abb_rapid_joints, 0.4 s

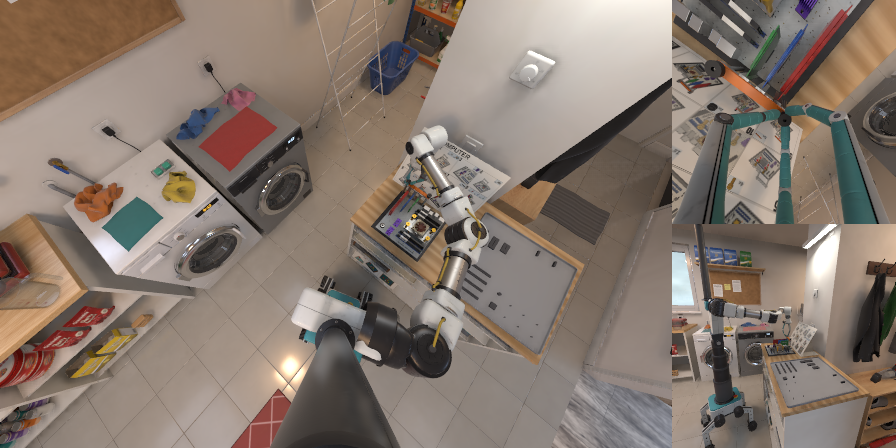R joints 78 17 -74 66 74 -96 -33, 712 -99 118, 0 0 -100, 19 98 0, 16, tips 0 -13 199, 14 1 199, -13 10 199. Torso joints 425. Base. Camera 37 14 1064, 33 14 -93, 37 -93 0
MoveAbsJ [78.1,16.9,-73.8,65.8,73.8,-96.3,-32.6], vmax, fine, tool0;
g_MoveTo 15.8;
Set_thumb [0.0,-13.0,199.0];
Set_index [13.8,0.6,198.9];
Set_middle [-12.5,10.0,199.3];
Set_torso [424.5];
Set_base [0.0,0.0,0.0];

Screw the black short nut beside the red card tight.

MoveAbsJ [79.0,17.1,-73.3,66.0,74.2,-97.3,-32.4], vmax, fine, tool0;
g_MoveTo 20.3;
Set_thumb [0.0,-15.6,198.2];
Set_index [16.1,3.2,198.3];
Set_middle [-15.5,10.9,198.6];
